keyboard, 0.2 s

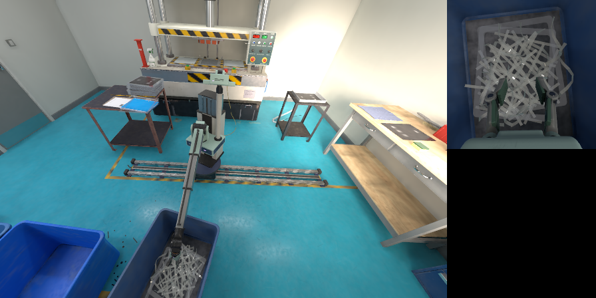R -329 1535 229, -16 88 -45, -94 0 33, 55. Base. Camera 1744, 3 69 72, 100 -5 0

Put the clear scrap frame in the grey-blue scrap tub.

> a23 r40 w2 k2 e1 j1
